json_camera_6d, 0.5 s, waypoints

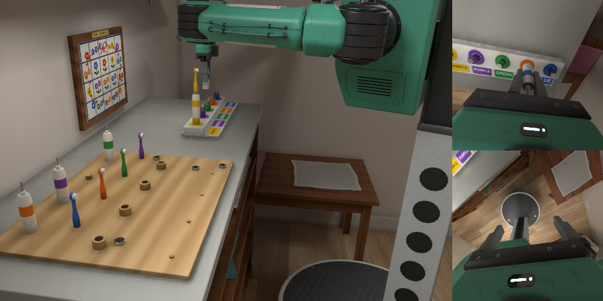R 310 -420 1289, -1 93 38, 53 -31 79, 110. L -72 -265 1440, 0 93 38, 17 -37 91, 23. Base. Camera 426, 2 -93 -38
{"right": {"position": [0.310, -0.420, 1.289], "rotation": [-0.846, -0.210, 0.490, 0.533, -0.311, 0.787], "gripper": 0.110}, "left": {"position": [-0.072, -0.265, 1.440], "rotation": [-0.986, -0.065, 0.156, 0.169, -0.370, 0.913], "gripper": 0.023}, "base": [0.000, 0.000, 0.000]}

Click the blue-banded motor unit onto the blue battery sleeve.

{"right": {"position": [0.311, -0.420, 1.289], "rotation": [-0.846, -0.210, 0.490, 0.533, -0.310, 0.787], "gripper": 0.110}, "left": {"position": [-0.034, -0.289, 1.514], "rotation": [-0.986, -0.066, 0.156, 0.170, -0.377, 0.911], "gripper": 0.001}, "base": [0.000, 0.000, 0.000]}
